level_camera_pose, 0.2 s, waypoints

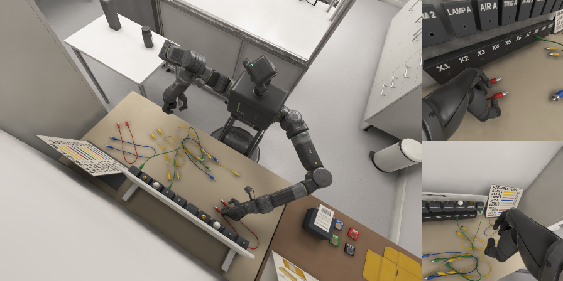R -82 722 482, 11 96 -25, -91 0 -41, 12, tips 17 28 106, 17 66 108, 6 43 74, -10 40 66, -21 39 60. L 179 1088 151, -36 85 39, 73 0 68, 16, tips 17 -25 107, 17 -68 108, 6 -44 75, -10 -40 66, -21 -39 60. Base. Camera 1105, 8 89 44, 100 -9 0
R479680371511596475409500459012t500500500i500500500m500500500r500500500l500500500 L545772288464585539573500568016t500500500i500500500m500500500r500500500l500500500 B500500500

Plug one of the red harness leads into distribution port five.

Rt499500500 L543777290464585539574500568016
